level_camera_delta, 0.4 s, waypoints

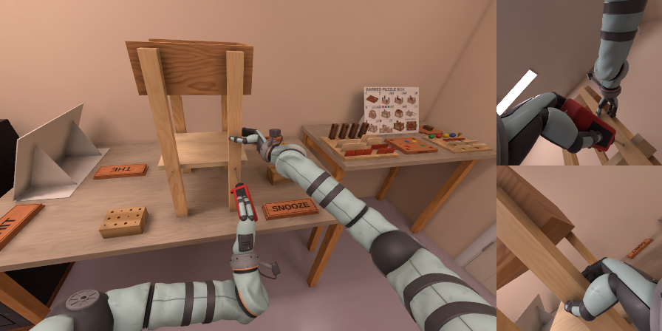R -33 258 554, -99 0 16, 16 1 99, 27, tips 11 19 104, 17 58 105, 1 59 105. L 3 372 366, -17 0 99, 0 100 0, 33, tips 25 -15 104, 16 -63 105, 3 -59 104. Base. Head -11 21. Camera 1302, 2 55 83, 100 -4 0

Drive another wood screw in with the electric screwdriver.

R501501500501500499485t501535485i501473488m502486494 L498500505500499501485t494457481i501528490m500511496 B500500500 E502500
